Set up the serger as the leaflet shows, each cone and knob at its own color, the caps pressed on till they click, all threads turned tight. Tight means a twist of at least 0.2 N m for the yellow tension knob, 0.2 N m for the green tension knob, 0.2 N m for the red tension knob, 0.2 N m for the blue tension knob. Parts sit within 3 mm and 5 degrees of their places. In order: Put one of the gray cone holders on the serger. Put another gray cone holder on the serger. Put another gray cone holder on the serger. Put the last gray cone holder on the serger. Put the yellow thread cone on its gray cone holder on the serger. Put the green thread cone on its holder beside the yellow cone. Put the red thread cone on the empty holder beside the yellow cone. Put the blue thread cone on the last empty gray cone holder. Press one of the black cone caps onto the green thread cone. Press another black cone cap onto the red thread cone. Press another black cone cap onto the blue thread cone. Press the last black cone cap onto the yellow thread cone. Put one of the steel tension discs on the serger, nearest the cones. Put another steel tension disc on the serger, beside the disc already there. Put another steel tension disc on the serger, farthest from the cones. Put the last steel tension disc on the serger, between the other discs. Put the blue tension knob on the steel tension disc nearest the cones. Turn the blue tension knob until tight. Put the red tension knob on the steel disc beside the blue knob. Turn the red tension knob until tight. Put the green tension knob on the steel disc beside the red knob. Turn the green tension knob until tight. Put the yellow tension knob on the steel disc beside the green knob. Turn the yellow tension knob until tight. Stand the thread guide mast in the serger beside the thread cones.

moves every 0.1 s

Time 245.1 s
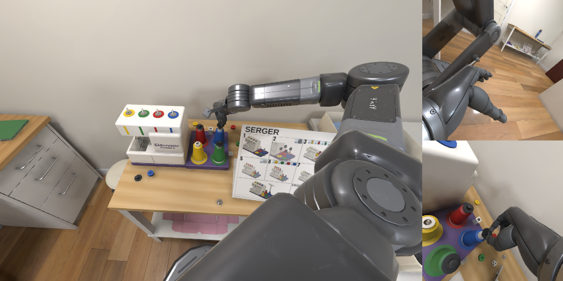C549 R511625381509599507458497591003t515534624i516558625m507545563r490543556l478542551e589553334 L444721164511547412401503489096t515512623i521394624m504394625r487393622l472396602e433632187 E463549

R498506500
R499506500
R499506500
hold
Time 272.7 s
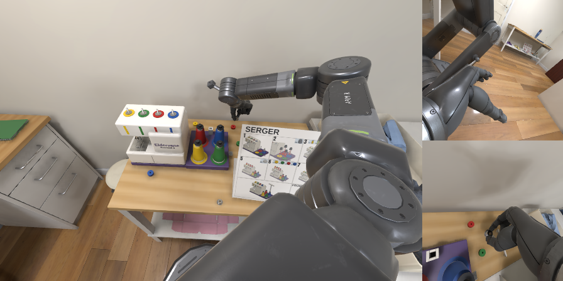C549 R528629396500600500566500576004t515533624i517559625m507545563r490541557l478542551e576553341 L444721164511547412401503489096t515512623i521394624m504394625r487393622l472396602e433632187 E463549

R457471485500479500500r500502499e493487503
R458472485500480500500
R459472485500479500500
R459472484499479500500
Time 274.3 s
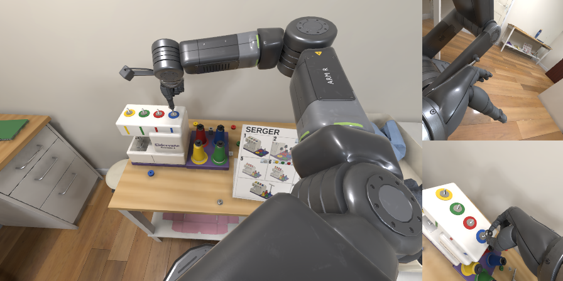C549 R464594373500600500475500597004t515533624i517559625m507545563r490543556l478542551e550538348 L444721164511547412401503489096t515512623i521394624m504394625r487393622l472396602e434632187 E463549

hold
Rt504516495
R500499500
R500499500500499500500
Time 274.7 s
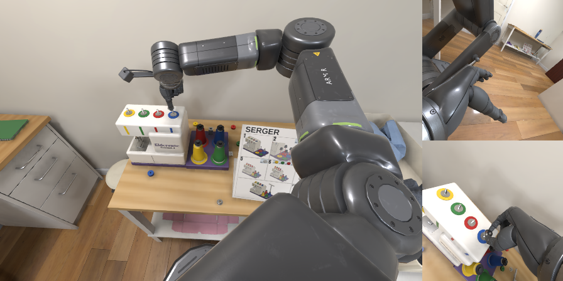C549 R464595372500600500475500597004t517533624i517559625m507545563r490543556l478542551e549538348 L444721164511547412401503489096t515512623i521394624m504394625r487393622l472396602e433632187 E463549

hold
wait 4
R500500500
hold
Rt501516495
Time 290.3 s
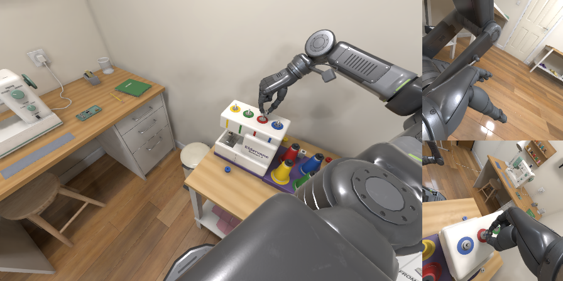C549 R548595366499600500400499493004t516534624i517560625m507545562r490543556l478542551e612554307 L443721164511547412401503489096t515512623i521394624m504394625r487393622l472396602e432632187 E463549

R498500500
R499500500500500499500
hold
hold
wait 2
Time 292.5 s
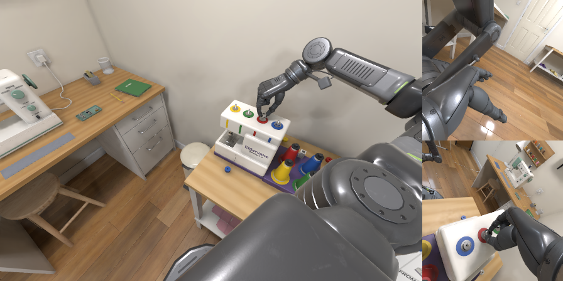C549 R548599367497600502400497493004t518533624i517560625m507545562r490543556l478542551e612554307 L443721165511547412401503489096t515512623i521394624m504394625r487393622l472396602e433632187 E463549

R499508500
R499507500
R498506500t500516495
hold
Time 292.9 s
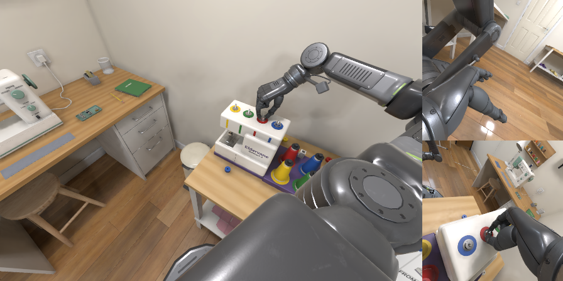C549 R548602367497600502400497493004t517533624i517560625m507545562r490543556l478542551e612554306 L443721165511547412401503489096t515512623i521394624m504394625r487393622l472396602e433632187 E463549

R498501500
hold
hold
R499499501500501500500t501508498i500492498
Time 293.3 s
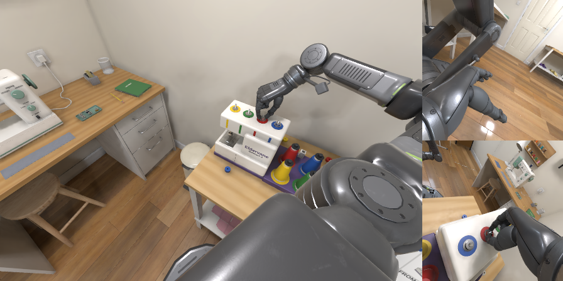C549 R548602367497600502400497493004t516533624i517560625m507545562r490543556l478542551e612554307 L443721165511547412401503489096t515512623i521394624m504394625r487393622l472396602e433632187 E463549

Rt501500500i500499500
Rt500499500i500501500
R499499500500499500500t500498500i501501500
R498499500500500500500t500498500i500502500
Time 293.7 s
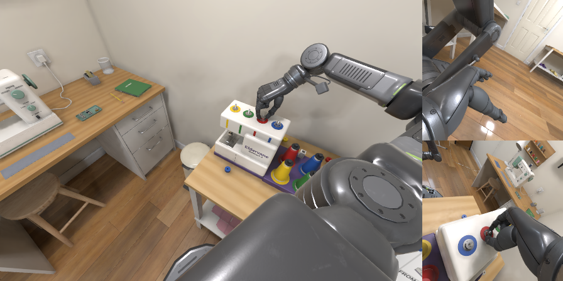C549 R548602367497600502400497493007t516531624i517562626m507545562r490543556l478542551e612554306 L443721165511547412401503489096t515512623i521394624m504394625r487393622l472396602e433632187 E463549

R498498500500501500500t500498500i500502500
R498494500t499494500i499506500m500499504r500499504l501498502
R499488500500499500500m500498507l501497503
R499485500i499504500m500499509r500498507l500498505
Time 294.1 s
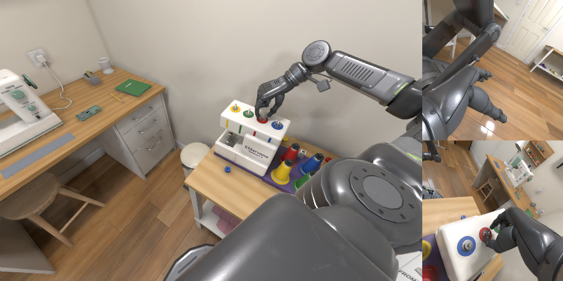C549 R548599367497600502400497493015t516526624i516567626m507543568r490542559l479539554e612554306 L443721165511547412401503489096t515512623i521394624m504394625r487393622l472396602e432632187 E463549

R499486500
R498491500m500500504r500501503
Rr500500502l501500502
Rm499500502r500500502
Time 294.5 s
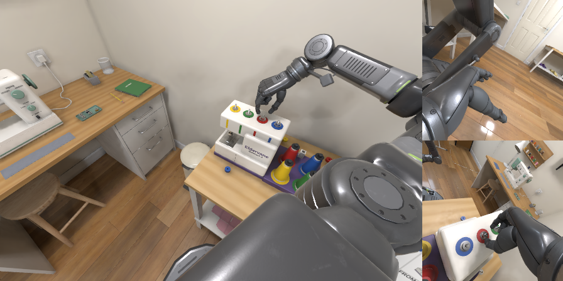C549 R548597367497600502400497493016t516525624i516568626m506543573r490541564l479539558e612554307 L443721165511547412401503489096t515512623i521394624m504394625r487393622l472396602e433632188 E463549

Rl501500502
Rr500499501l500500502
Rr500499501
Re500496499
Re500492498
Re500489499
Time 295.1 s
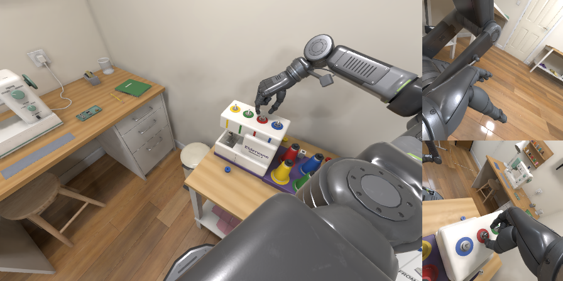C549 R547597367497600502400497493016t516525624i516569626m506543574r490540566l479539559e612552307 L443721165511547412401502489096t515512623i521394624m504394625r487393622l472396602e432632188 E463549

Re499488500
Re499487500
Re500486498
Re500487498
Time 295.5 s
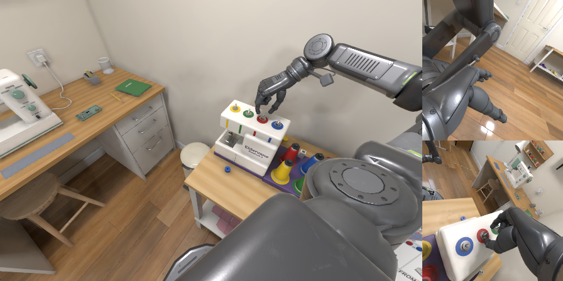C549 R548597367497600502400497493016t516525624i516569626m506543574r490540566l479539559e612547306 L443721164511547412401503489096t515512623i521394624m504394625r487393622l472396602e433632187 E463549

Re499487499
Re499487499
Re498486500
Re497484501
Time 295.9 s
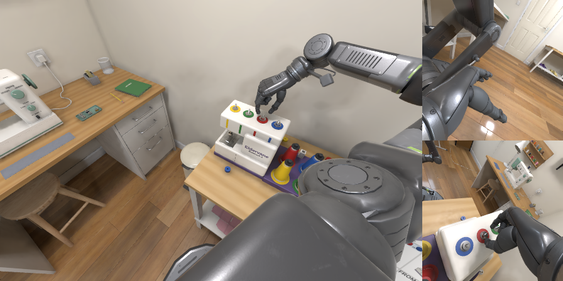C549 R548597367497600502400497493016t516525624i516569626m506543574r490540566l479539559e611542306 L443721164511547412401502489096t515512623i521394624m504394625r487393622l472396602e432632187 E463549

Re497484500
Re497483499
Re496483500
hold
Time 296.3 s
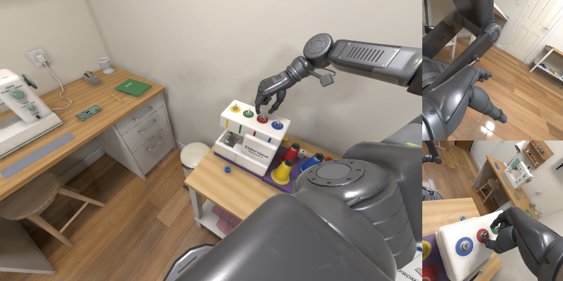C549 R548597367497600502400497493016t516525624i516569626m506543574r490540566l479539559e610536306 L443721165511547412401503489096t515512623i521394624m504394625r487393622l472396602e433632187 E463549

hold
hold
R503500510501500500500
R507500521
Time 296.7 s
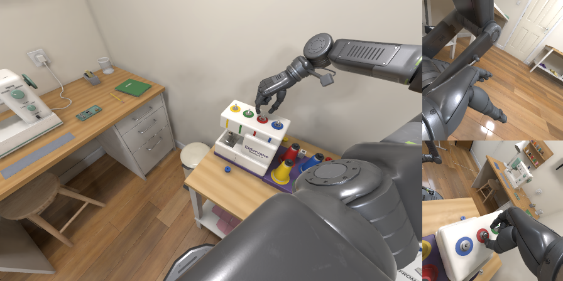C549 R548597368497600502400497493016t516525624i516569626m506543574r490540566l479539559e610535307 L443721165511547412401503489096t515512623i521394624m504394625r487393622l472396602e433632187 E463549

R512500536503500500500
R516501547504500500500
R519503554506500500500
R519508554507500499500
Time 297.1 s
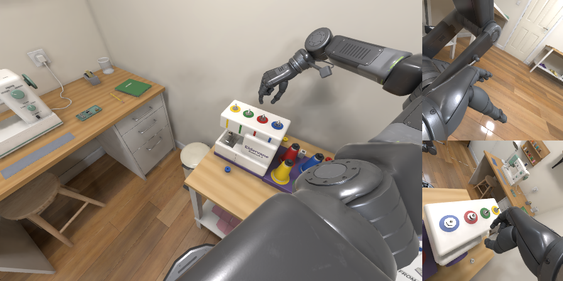C549 R554597385496600507400497493016t516525624i516569626m506543574r490540566l479539559e606545316 L443721165511547412401503489096t515512623i521394624m504394625r487393622l472396602e433632187 E463549

R516519547508500499500
R514532540508500499500
R511544531508500499500
R508551524508500499500
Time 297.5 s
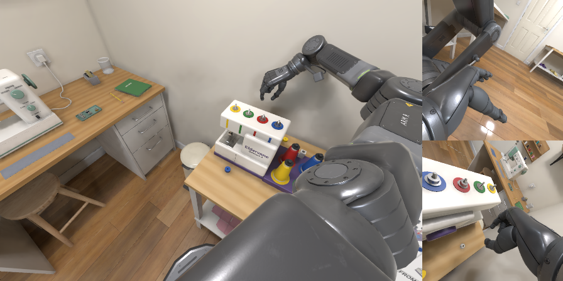C549 R561608401496599517400498492016t516525624i516569626m506543574r490540566l479539559e599558324 L443721164511547412401503489096t515512623i521394624m504394625r487393622l472396602e433632187 E463549

R505556517508500499500
R503557512508500500500
R502557508508500500500
R502557505507500499500
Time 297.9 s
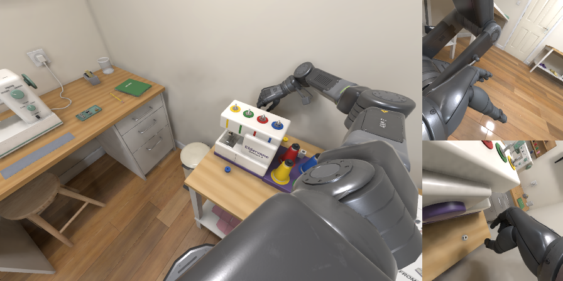C549 R563631407496596527400498492016t516525624i516569626m506543574r490540566l479539559e596566326 L443721164511547412401503489096t515512623i521394624m504394625r487393622l472396602e433632187 E463549

R501558503506500499500
R499556502505500500500
R499544501504501500500
R498530500
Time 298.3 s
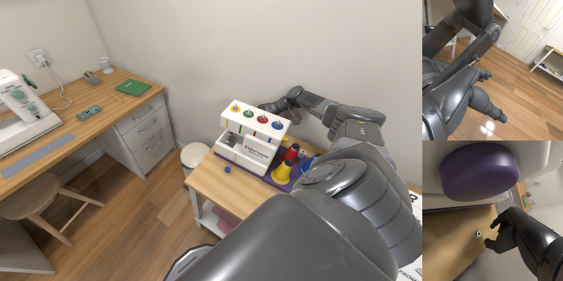C549 R563652408497594533400499492016t516525624i516569626m506543574r490540566l479539559e591578327 L443721164511547412401503489096t515512623i521394624m504394625r487393622l472396602e433632187 E463549

R499514500501500499500
hold
hold
R499499500
hold
